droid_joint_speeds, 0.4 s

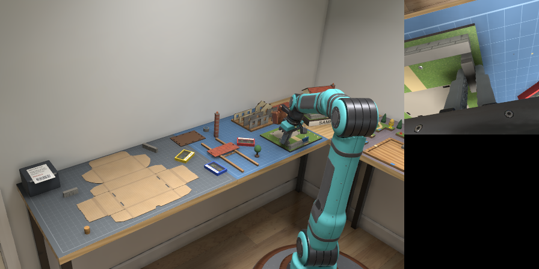R joints 35 -10 124 10 54 -40, 501 -266 35, 26 0 -97, 0 100 0, 13. Base. Camera -553 1078 942, 69 -55 -47, -61 -79 3

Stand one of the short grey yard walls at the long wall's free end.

[-0.01, 0.00, 0.01, 0.00, 0.00, 0.01, 0.93, 0.000, 0.000, 0.000]
